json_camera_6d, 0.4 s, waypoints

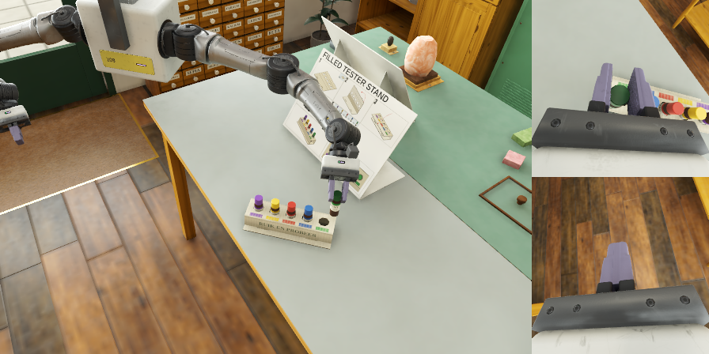R -798 -122 1391, 42 89 -18, -88 34 -34, 0. L 186 52 1119, -13 96 -24, -99 -11 9, 22. Base. Camera 986, 1 -70 -72
{"right": {"position": [-0.798, -0.122, 1.391], "rotation": [0.240, -0.303, -0.922, -0.877, 0.339, -0.340], "gripper": 0.000}, "left": {"position": [0.186, 0.052, 1.119], "rotation": [-0.056, -0.250, -0.967, -0.990, -0.108, 0.085], "gripper": 0.022}, "base": [0.000, 0.000, 0.000]}

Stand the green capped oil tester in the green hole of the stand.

{"right": {"position": [-0.798, -0.122, 1.391], "rotation": [0.240, -0.304, -0.922, -0.877, 0.339, -0.340], "gripper": 0.000}, "left": {"position": [0.159, 0.067, 1.123], "rotation": [-0.159, -0.270, -0.950, -0.939, -0.255, 0.230], "gripper": 0.000}, "base": [0.000, 0.000, -0.001]}
